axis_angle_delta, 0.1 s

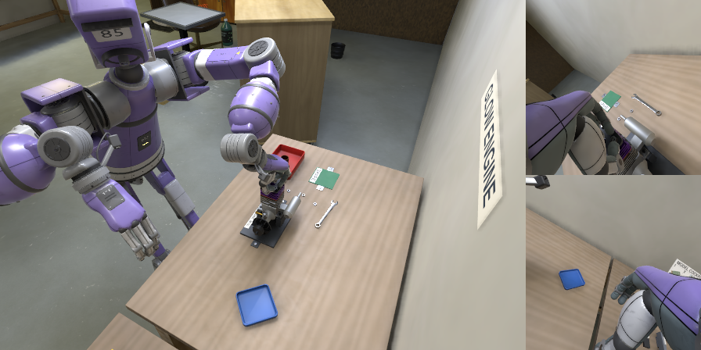R 428 -272 262, 0 0 -100, 100 -1 0, 69, tips 15 5 125, 21 89 125, 4 89 126, -12 89 122. L 510 96 157, 0 0 -100, -17 -99 0, 5, tips 17 -32 106, 18 -61 108, 6 -43 74, -10 -40 66. Base. Camera 876 -425 796, -46 58 -68, 79 61 -1

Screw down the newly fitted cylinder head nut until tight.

right position: 0.0 0.0 0.0; gripper: 6.9; thumb: 0.0 0.0 0.0; index: 0.0 0.0 0.0; middle: 0.0 0.0 0.0; ring: 0.0 -0.1 0.0
left rotation: 0.00 0.00 -1.00 0.5; gripper: 0.1; thumb: 0.1 -0.4 0.0; index: 0.1 0.4 0.0; middle: 0.0 0.0 0.0; ring: 0.0 0.0 -0.1
base: 0.0 0.0 0.0
